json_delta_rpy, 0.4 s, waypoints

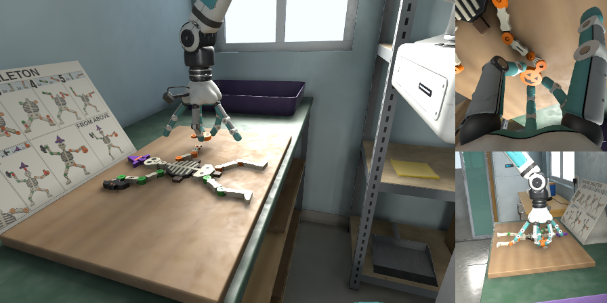R 598 -148 63, 0 0 -100, 7 -100 0, 38, tips 0 -27 146, 102 -33 138, 17 23 146, -15 21 146, -106 -34 136. Base. Camera 270 527 325, 33 -86 -39, -94 -35 -4

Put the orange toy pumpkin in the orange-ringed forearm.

{"arm": {"position": {"x": -14.4, "y": 16.0, "z": -8.0}, "rotation": {"roll": 0.0, "pitch": 0.1, "yaw": -7.9}, "grip": 0.15, "thumb": {"thumb_x": 0.0, "thumb_y": 2.8, "thumb_z": -1.2}, "index": {"index_x": -0.1, "index_y": 0.0, "index_z": 0.1}, "middle": {"middle_x": -1.3, "middle_y": -1.9, "middle_z": -0.8}, "ring": {"ring_x": 2.0, "ring_y": -2.0, "ring_z": -1.1}, "little": {"little_x": -0.2, "little_y": -0.1, "little_z": 0.0}}, "base": {"forward": 0.3, "left": 0.2, "turn_left": 0.0}}
